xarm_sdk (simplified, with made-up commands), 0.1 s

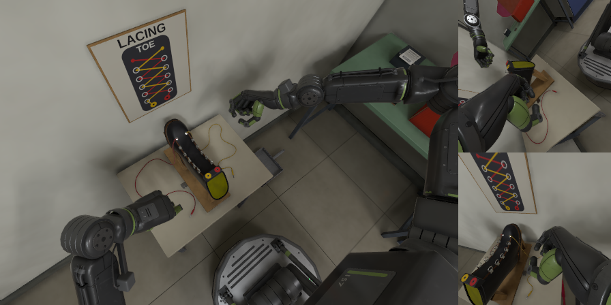R 555 -139 229, -5 70 -71, 100 -1 -8, 5, tips 17 32 106, 18 62 108, 6 44 74, -10 40 66, -21 39 60. L 461 178 164, 16 -5 -99, 17 99 -2, 7, tips 17 -31 107, 18 -62 108, 6 -43 74, -10 -40 66, -22 -39 59. Base. Camera 314 154 800, 27 -34 -90, -62 -78 11
right.set_servo_cartesian([554.7, -138.7, 229.5, -173.6, -44.4, 84.9])
right.set_gripper_position(48)
right.move_thumb(17.5, 32.1, 105.9)
right.move_index(18.1, 61.5, 107.6)
right.move_middle(6.1, 43.5, 74.2)
right.move_ring(-9.6, 39.9, 66.5)
right.move_little(-21.0, 38.8, 59.8)
left.set_servo_cartesian([461.4, 177.8, 164.4, -178.7, 9.3, 170.5])
left.set_gripper_position(60)
left.move_thumb(17.4, -31.2, 106.5)
left.move_index(18.2, -62.5, 107.9)
left.move_middle(6.1, -43.3, 74.5)
left.move_ring(-9.7, -40.2, 65.8)
left.move_little(-21.6, -39.0, 59.4)
base.move(0.0, 0.0, 0.0)

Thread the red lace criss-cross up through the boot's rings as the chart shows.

right.set_servo_cartesian([554.8, -138.7, 229.3, -173.5, -44.4, 84.8])
right.set_gripper_position(45)
right.move_thumb(17.6, 31.7, 106.4)
right.move_index(17.9, 61.3, 107.6)
right.move_middle(6.0, 43.6, 74.6)
right.move_ring(-9.6, 40.4, 66.4)
right.move_little(-20.6, 38.7, 59.4)
left.set_servo_cartesian([459.6, 163.8, 142.1, -179.6, 9.7, 161.0])
left.move_thumb(17.4, -31.2, 106.9)
left.move_index(18.2, -62.6, 107.9)
left.move_middle(6.0, -43.4, 74.6)
left.move_ring(-9.7, -40.3, 66.3)
left.move_little(-21.4, -38.9, 59.8)
